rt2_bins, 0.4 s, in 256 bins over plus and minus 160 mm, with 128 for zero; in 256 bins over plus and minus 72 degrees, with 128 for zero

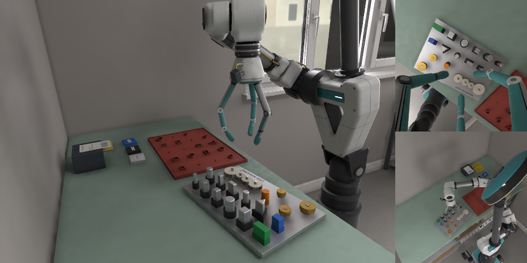R 495 122 1044, 0 0 -100, 25 -97 0, 59, tips 0 -37 199, 31 18 199, -31 18 200. Base. Camera 806 703 1301, -28 -90 -34, -95 31 -5

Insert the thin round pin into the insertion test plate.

0 128 128 128 128 128 128 168 128 128 128 128 128 128 128 128 128 128 128 128
